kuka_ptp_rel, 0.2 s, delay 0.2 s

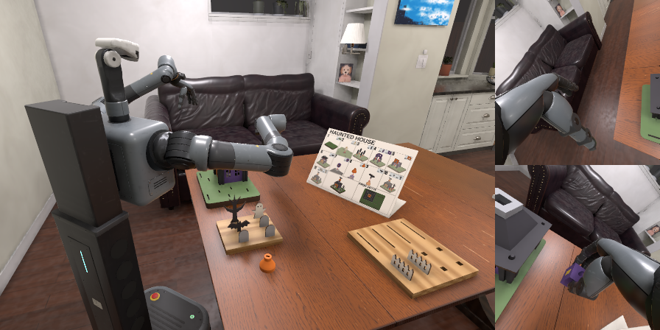R joints 49 70 -43 100 81 -55 1, 653 -250 160, 4 3 -100, 81 58 5, 30, tips 16 24 123, 26 70 125, 6 70 124, -13 42 57. L joints 69 63 -35 116 67 -98 58, 582 167 371, 0 0 -100, -100 0 0, 96, tips 17 13 122, 29 -106 123, 6 -107 125, -18 -107 121. Torso joints 588. Base. Camera -508 -747 673, 81 42 -42, 46 -89 1

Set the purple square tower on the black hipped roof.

R: PTP_REL {A1 2.20, A2 -0.39, A3 0.60, A4 4.66, A5 -0.51, A6 -2.94, A7 4.54}
R: GRIP(15.1)
